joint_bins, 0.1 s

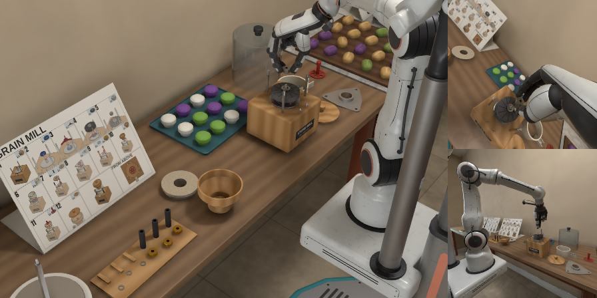R joints 37 -5 113 20 67 -93, 505 -174 253, 0 1 -100, 93 36 1, 17, tips 22 48 176, 34 87 178, 9 86 178, -15 61 80, -31 59 72. Torso joints 456. Base. Camera -419 1211 1275, 50 -59 -63, -76 -65 1

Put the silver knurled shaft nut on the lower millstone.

128 129 130 130 125 127 4 128 128 128 128 128 128 128 128 128 128 128 128 128 128 128 128 128 128 128
